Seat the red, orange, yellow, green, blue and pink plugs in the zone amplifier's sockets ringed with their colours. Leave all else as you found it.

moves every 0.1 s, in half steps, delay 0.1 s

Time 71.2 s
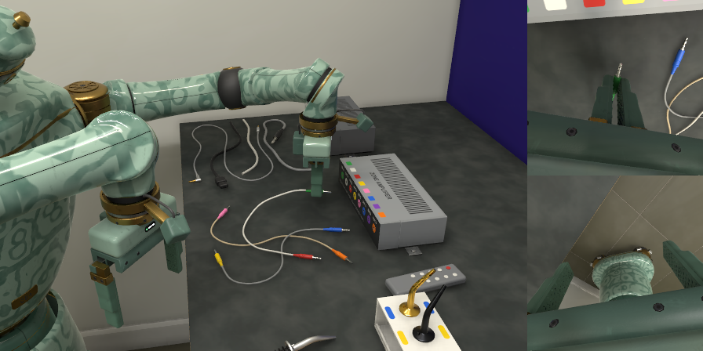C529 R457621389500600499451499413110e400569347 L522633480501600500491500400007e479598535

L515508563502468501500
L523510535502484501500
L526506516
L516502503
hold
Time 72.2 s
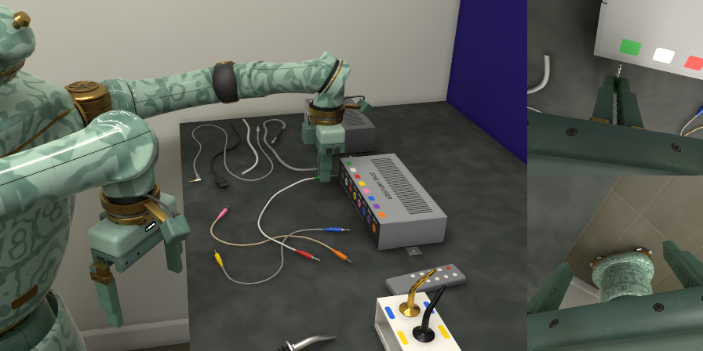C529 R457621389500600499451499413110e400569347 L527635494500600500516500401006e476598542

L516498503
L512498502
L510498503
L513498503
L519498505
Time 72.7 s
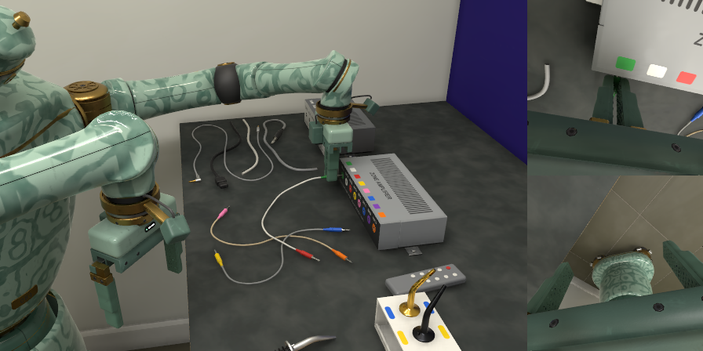C529 R457621389500600499451499413110e400569347 L531634495500600500517500401006e477598540

L523498506501500496500
L519498505501500496500
hold
L505498504
L499498502500500497500
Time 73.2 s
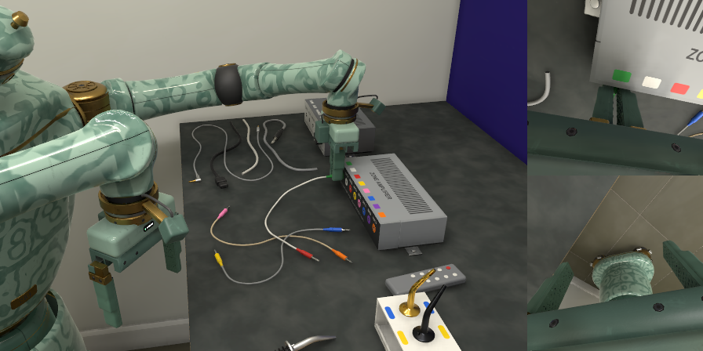C529 R457621389500600499451499413110e400569347 L533635495499600500516500401006e478598538

hold
L499498502
hold
hold
L499498502500500500513
hold
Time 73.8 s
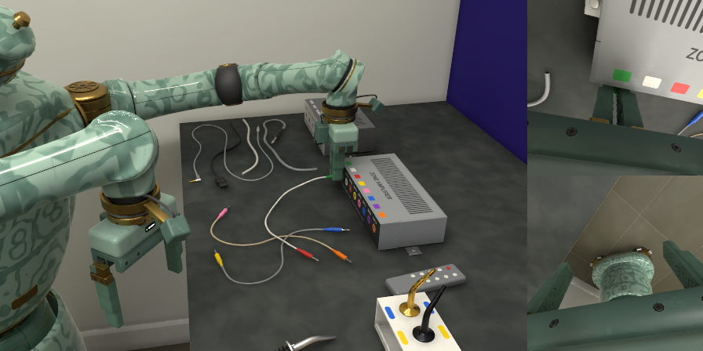C529 R457621389500600499451499413110e400569347 L533635495500600500516500401006e478599538

hold
hold
L498494499
L498476499
L497458495500502500500
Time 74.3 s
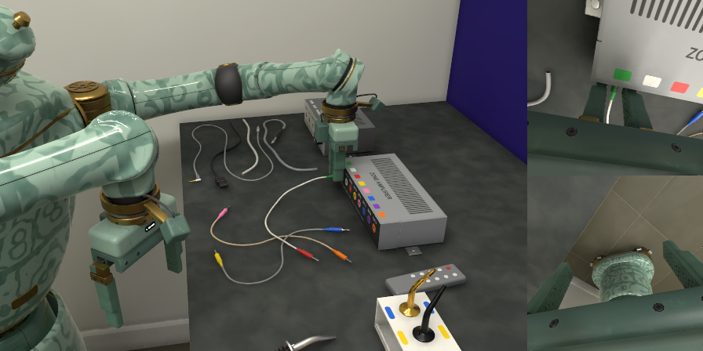C529 R457621389499600499451499413110e400569347 L533634495500600500516500401019e478598538

L489460470500512500503
L481474442500526500500
L474490419500538500500e518504457
L471500407500542500500
L469506403500544500500
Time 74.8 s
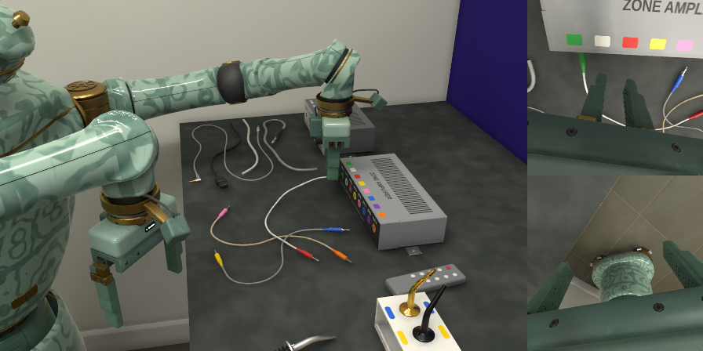C529 R457621389499600499451499413110e400568347 L529627481500600500494500400022e481595532

L469506403500544500500
L469504403500544500500
L469504403500544500500
L469504403499544502500
L472504409499542502500
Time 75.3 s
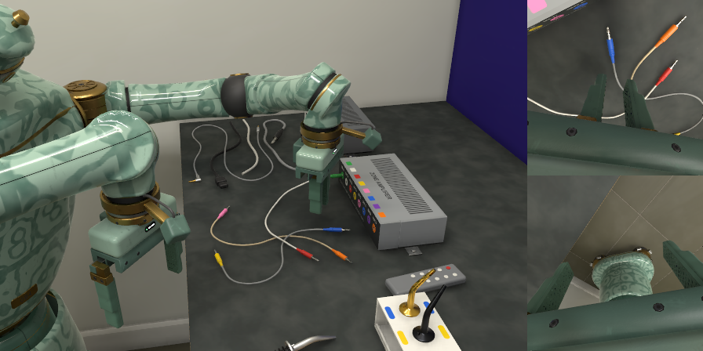C529 R457621389499600499451499413110e400568347 L520628454500600500453500412022e485597515

L477502428500532500500
L484502450498522499500
L489500470498514499500
L493500481500510500500
hold
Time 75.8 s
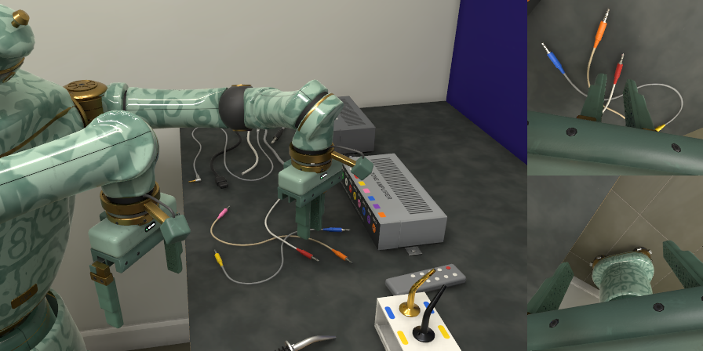C529 R457621389500600499451499413110e400568347 L516629439500600500433500425022e486597501

L498498499
hold
hold
L496520502
L493544505
L493550505
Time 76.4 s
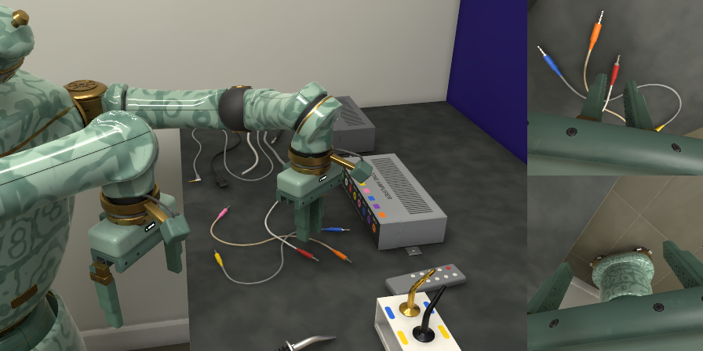C529 R457621389500600499451499413110e400568347 L515631438500600501432500426022e486599500

L496542505
L496530502
L497518500
hold
L499502502
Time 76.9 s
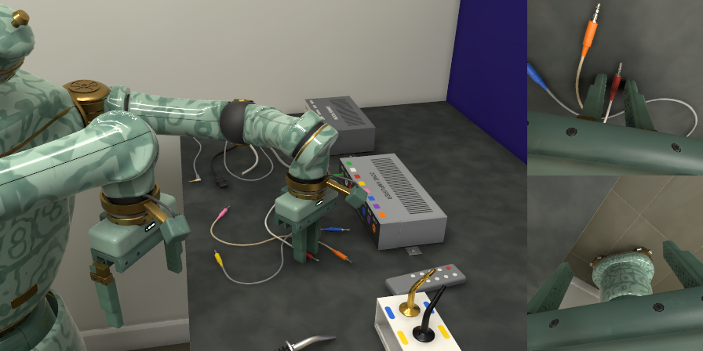C529 R457621389500600499451499413110e400568347 L514641439500600500432500426022e485606502

hold
L499502502500500500500
hold
hold
L499500502500500500478
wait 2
L498498499
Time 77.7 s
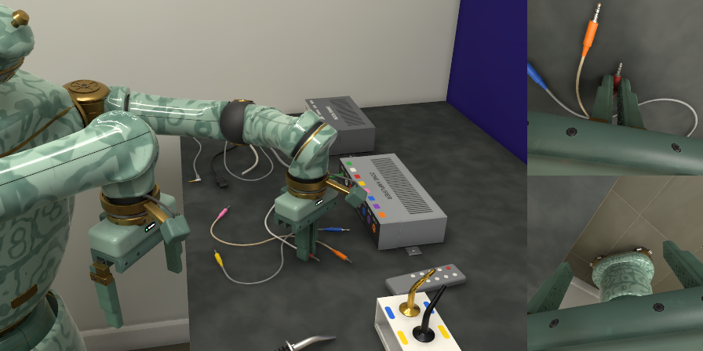C529 R457621389500600499451499413110e400568347 L514641439500600500432500426006e485606502

hold
hold
L499496502
L499478502500498500500
L499458502500494500500
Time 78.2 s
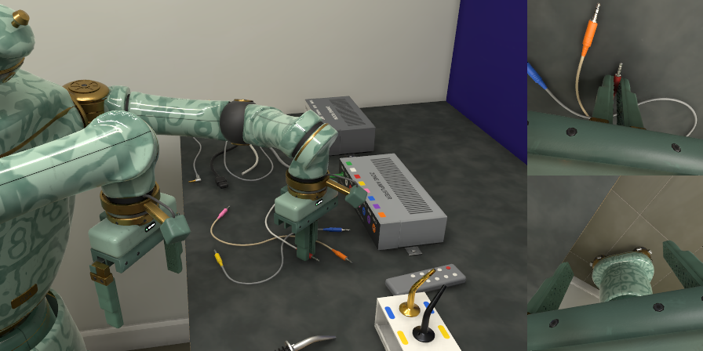C529 R457621389500600499451499413110e400568347 L514641439500600500433500426006e485606502

L500442506500490500500
L503438515500484500500
L511454546500470500500
L518476575500454500500
L521492590500446500500
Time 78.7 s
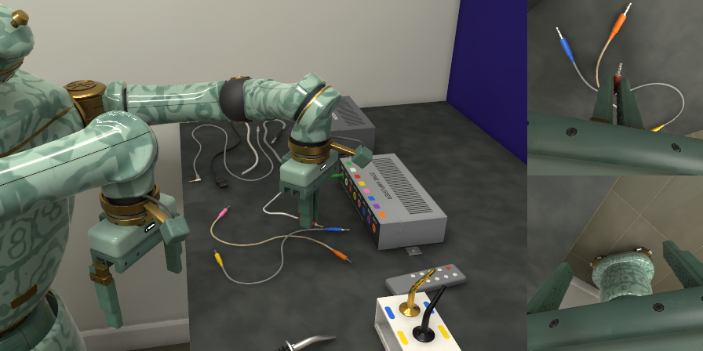C529 R457621389500600499451499413110e400568347 L516628446500600500448500414006e486595506

L521498593500444500500e490496575
L520498595500444500500e487498572
L521498593502446501500e482496568
L522502586502450501500
L521508572500458500500
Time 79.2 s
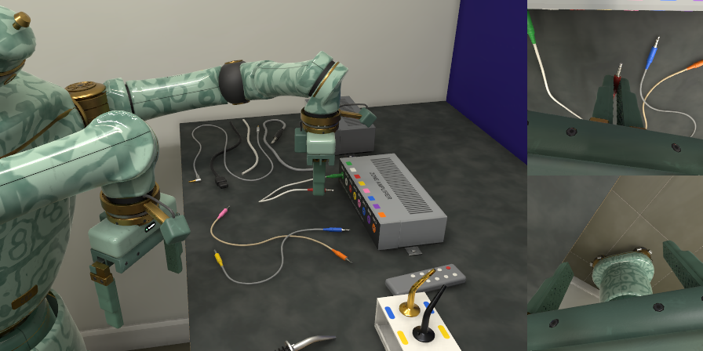C529 R457621389500600499451499413110e400569347 L523627471500600500499500400006e482593526

L523524548500474500500
L525536523500488500500
L525528511501496498500
L522514505
hold
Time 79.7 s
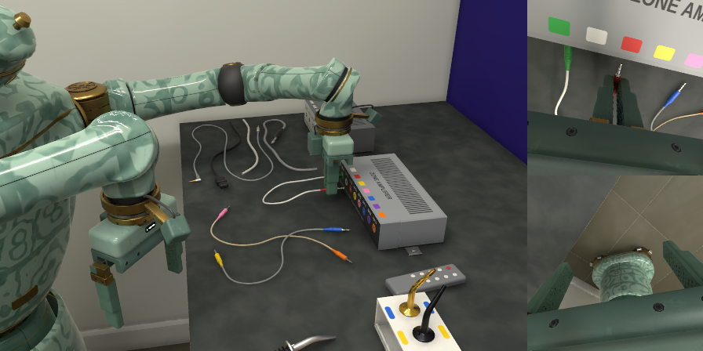C529 R457621389500600499451499413110e400569347 L529634480500600500516500401006e481596532

L502500501
hold
hold
L503498500
L507498501
L507498501
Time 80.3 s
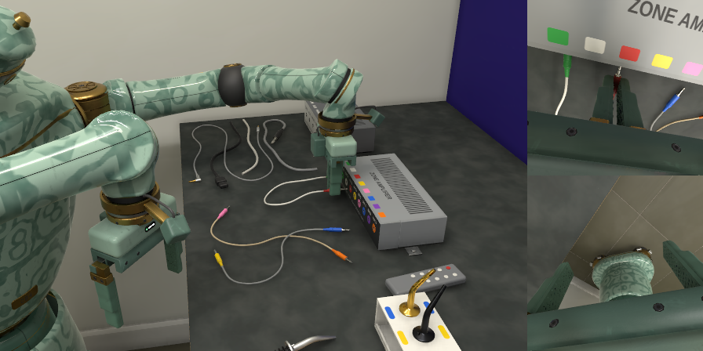C529 R457621389500600499451499413110e400569347 L531634481500600500516500401006e481596531

L507498501
L512498502
L514498502
L520498504
L525498505500500497500
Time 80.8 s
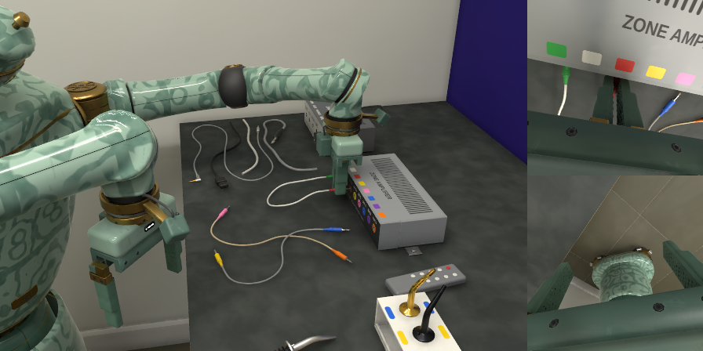C529 R457621389500600499451499413110e400569347 L533634481500600500516500401006e482596529

L520498504
hold
L502498501
L497498500
L496498499
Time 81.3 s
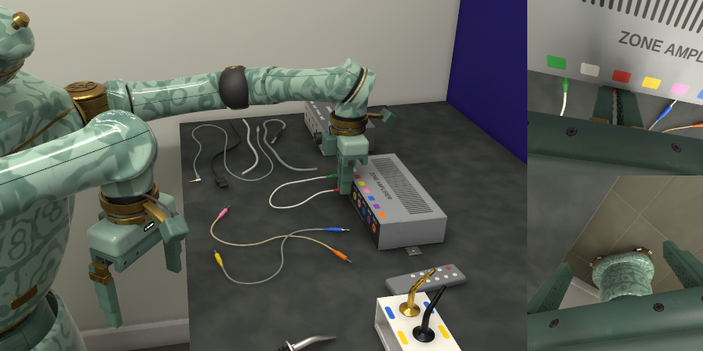C529 R457621389500600499451499413110e400569347 L536635481500600500516500401006e482596527

L496498499500500500500
R497498500
hold
L496498499499500502513
hold
hold
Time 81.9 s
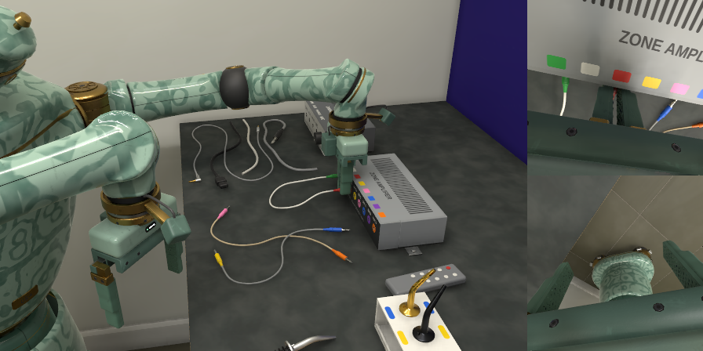C529 R457621389499600499451499413110e400569347 L536635481500600500516500401018e482596528

L499498502
L499494502
L500478500
L498464496
L494462479501506498503
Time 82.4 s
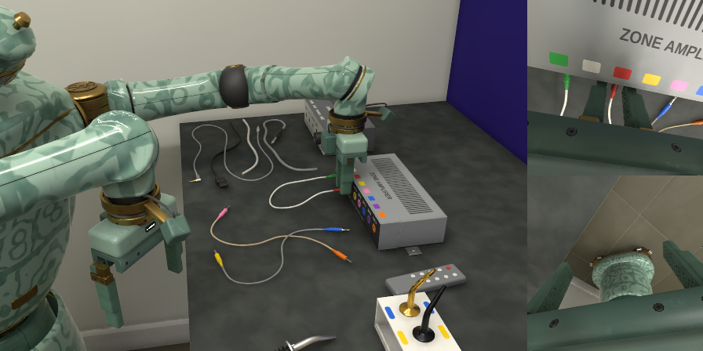C529 R457621389499600499451499413110e400569347 L535633481500600499516499401019e482595528

L489470460501510498500
L486488439500516500500
L483504423499520502500
L482510422500520500500
L484510432500520500500
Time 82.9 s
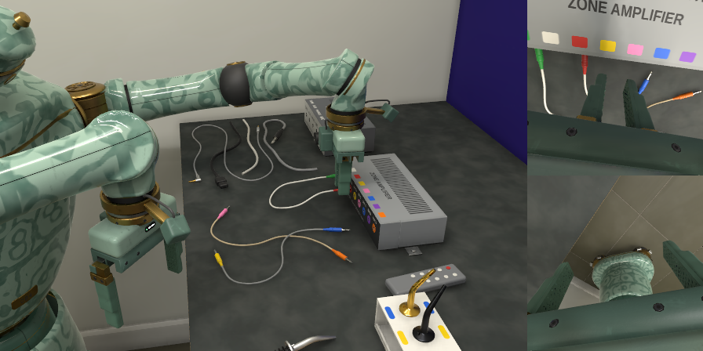C529 R457621389499600499451499413110e400569347 L533627468500600500505500400022e484592519

L487506453500514500500
L492502472500508500500
L495500488
L498498496
hold
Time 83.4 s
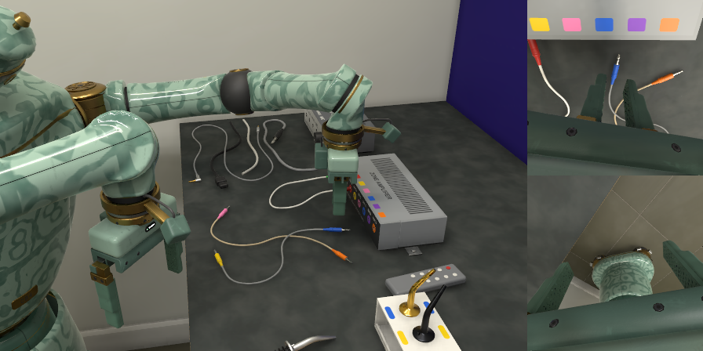C529 R457621389500600499451499413110e400569347 L530629456500600500493500400022e485593511

hold
L496522502
L493544502e499536510
L493550502
L494544500
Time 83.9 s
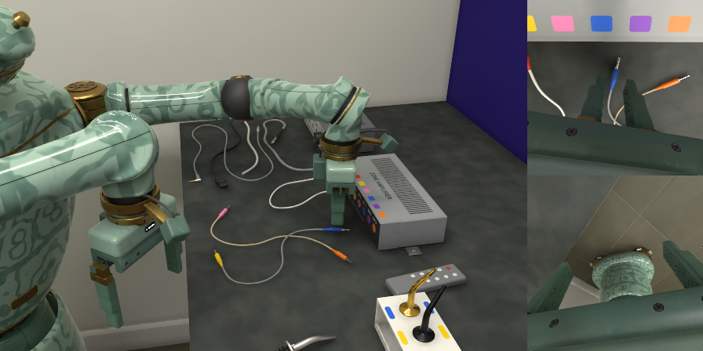C529 R457621389499600499451499413110e400569347 L529636456500600500493500400022e485597512

L496532502
L499518502
L499506502
hold
hold
L500500500
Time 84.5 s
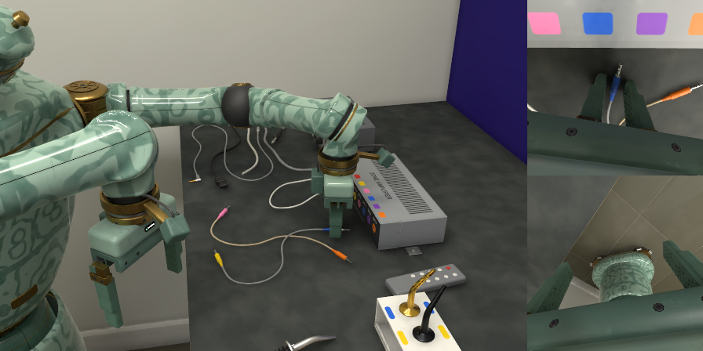C529 R457621389500600499451499413110e400568347 L529641457500600500493500400022e485601513

L500500500500500500478
hold
L499500502
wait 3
L497496500
L497482500
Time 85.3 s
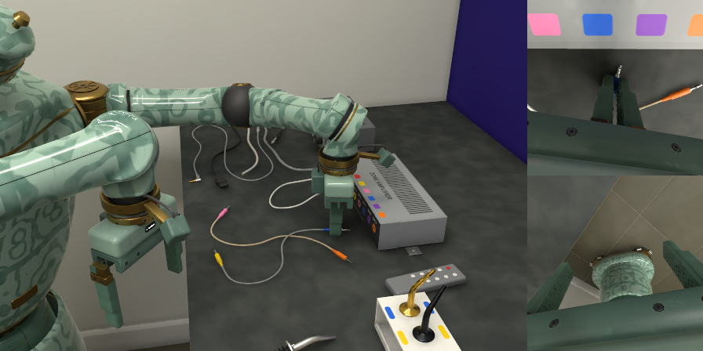C529 R457621389500600499451499413110e400568347 L529641457500600500493500400006e485601513

L499464502500496500500
L498456506500484500500
L497460510500470500500
L507482514500470500500
L520504514500478500500
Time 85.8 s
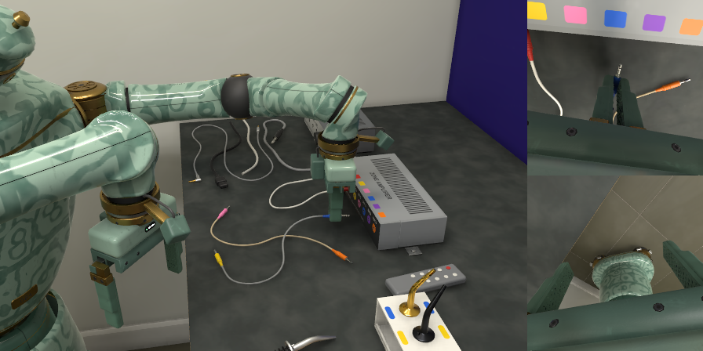C529 R457621389500600499451499413110e400568347 L528633458500600500506500400006e485596514

L524508509500488500500
L520504504
L512500502
hold
hold
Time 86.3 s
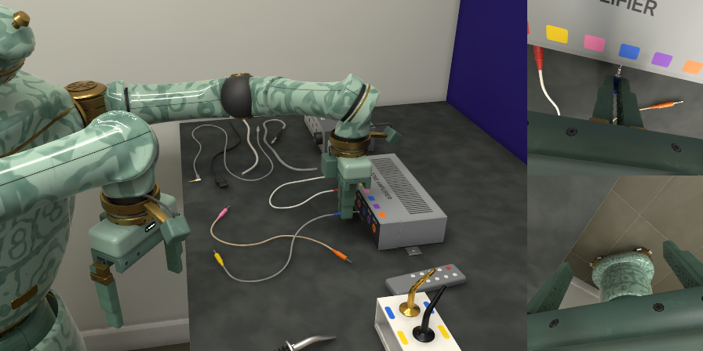C529 R457621389500600499451499413110e400568347 L534634460500600500516500401006e485596512

hold
L500498500
L504498501
L507498504
L509498502
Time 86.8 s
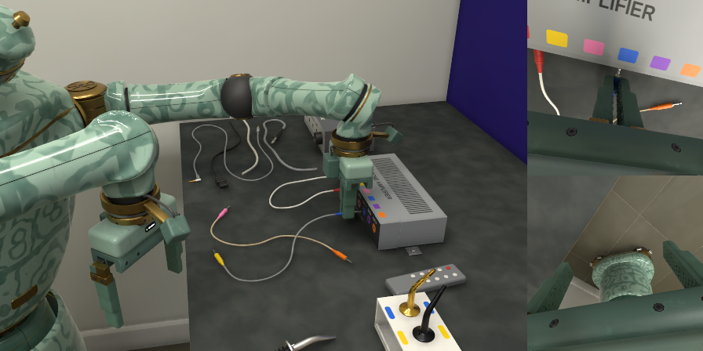C529 R457621389500600499451499413110e400568347 L535634460500600500516500401006e485596511

L509498502
L510498503
L513498503
L520498504
L525498505501498496500
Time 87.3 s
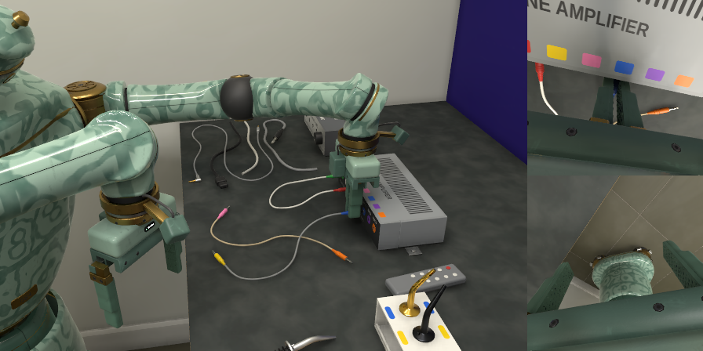C529 R457621389500600499451499413110e400568347 L537634460499600500516500401006e486595509

L519498505
hold
L503498503500500497500
L499498502
L497498500
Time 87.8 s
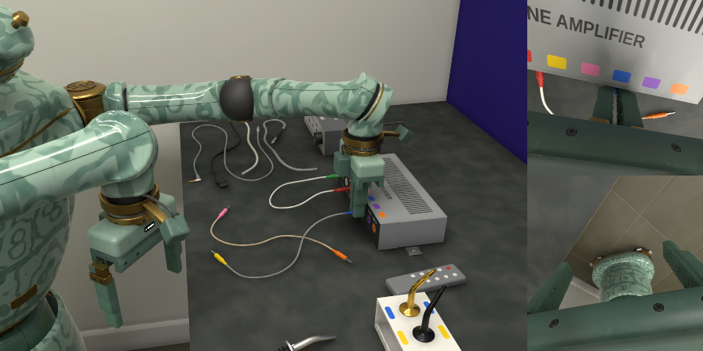C529 R457621389500600499451499413110e400568347 L539634461500600500517500401006e486595507

R497498500 L497498500500500500500
hold
L499498502
L499498502500500500513
hold
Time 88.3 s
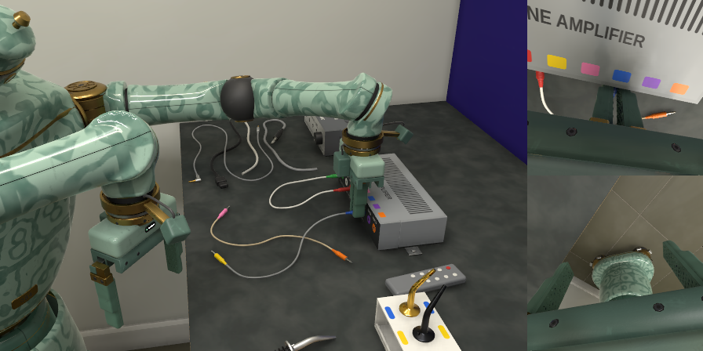C529 R457621389500600499451499413110e400568347 L539634461500600500517500401006e486595508

hold
hold
L497494500
L497474500
L493454502500498500503
L464458506500488500500
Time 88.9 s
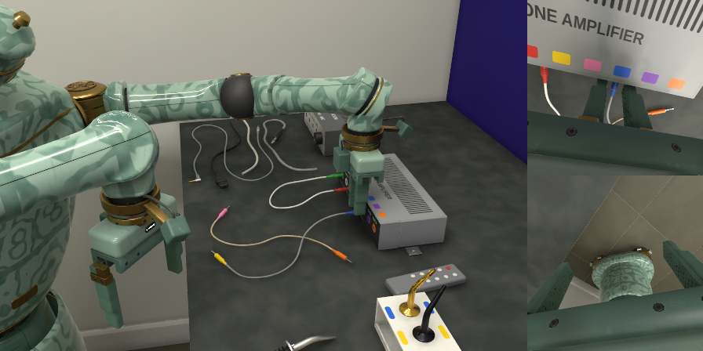C529 R457621389499600499451499413110e400568347 L539631461500600500517500401020e486594507

L432476513500474500500
L410492521500466500500
L395500522500464500500
L391506521500462503500
L391506521499460504500
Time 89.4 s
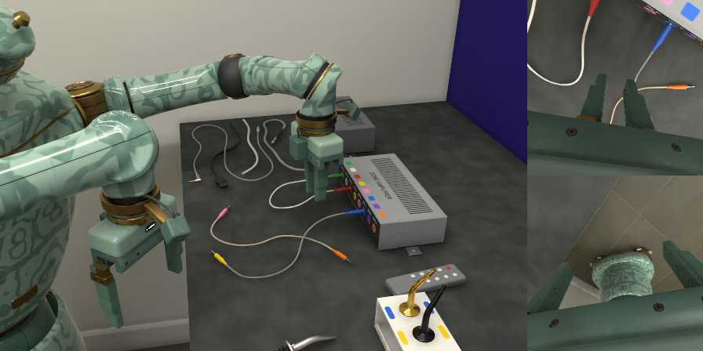C529 R457621389499600499451499413110e400568347 L520627464502600500539499408022e482589525

L391506521499460504500
L393504522500462503500
L406502518500468503500e477480540
L420502514500472503500e477466530
Re501500498 L429502513500474503500e471442525
